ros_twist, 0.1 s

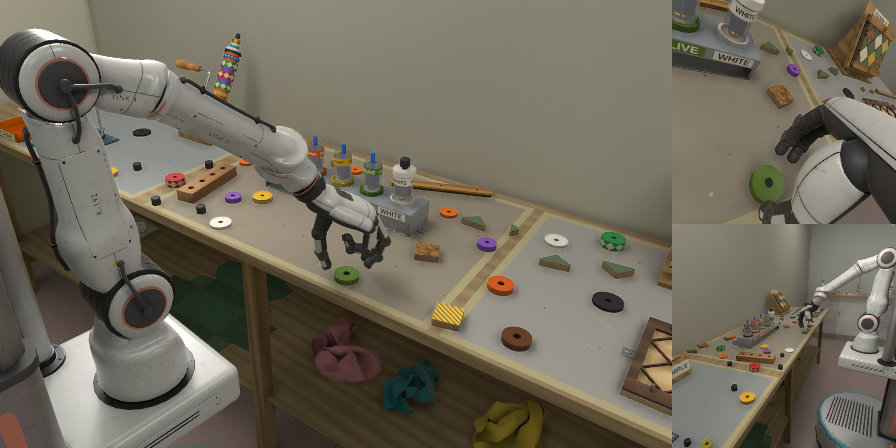R 498 -78 850, 0 0 -100, 83 -56 0, 66, tips 21 23 177, 34 110 178, 9 110 178, -14 57 94, -30 56 85. Base. Camera -250 -747 1518, 63 59 -50, 69 -73 1

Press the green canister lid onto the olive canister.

twist: {linear: {x: 0.002, y: 0.001, z: -0.072}, angular: {x: 0.00, y: 0.00, z: 0.00}}
gripper: {position: 0.066}
thumb: {thumb_x: 0.000, thumb_y: 0.000, thumb_z: 0.000}
index: {index_x: 0.000, index_y: 0.000, index_z: 0.000}
middle: {middle_x: 0.000, middle_y: 0.000, middle_z: 0.000}
ring: {ring_x: 0.000, ring_y: 0.000, ring_z: 0.000}
little: {little_x: 0.000, little_y: 0.000, little_z: 0.000}
cmd_vel: {linear: {x: 0.000, y: 0.000}, angular: {z: 0.00}}
